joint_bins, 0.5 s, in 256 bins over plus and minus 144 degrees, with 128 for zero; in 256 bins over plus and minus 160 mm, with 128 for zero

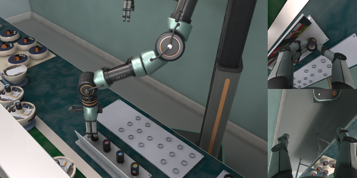R joints 6 0 109 0 -115 -90, 432 -237 266, 0 0 -100, 0 100 0, 126, tips 0 -75 146, 12 74 147, -12 74 147. L joints 7 27 58 30 -68 88, 404 474 57, 0 0 -100, 23 -97 0, 24, tips 0 21 145, 12 -20 146, -12 -20 147. Torso joints 931. Base. Camera 61 1229 893, 18 -77 -61, -97 -23 1

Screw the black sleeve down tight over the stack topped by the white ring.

128 128 128 128 128 128 255 128 128 128 128 128 128 128 128 128 127 128 128 128 128 73 16 128 127 127 128 129 128 128 130 127 128 128 128 128
